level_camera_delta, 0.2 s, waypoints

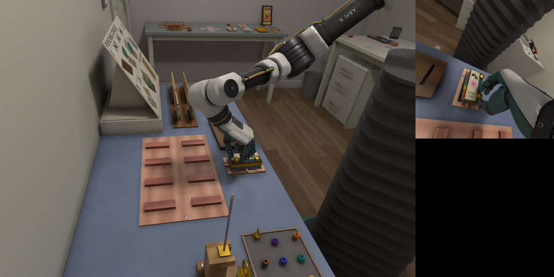R 116 484 621, 1 100 0, 100 -1 -8, 17, tips 15 31 124, 24 62 126, 6 62 125, -10 41 66, -21 39 60. Base. Camera 1310, 3 57 82, 100 -5 0

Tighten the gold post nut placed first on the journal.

R500502501500500501491t500504500i500494500m500495500r500500500l500500500 B500500500
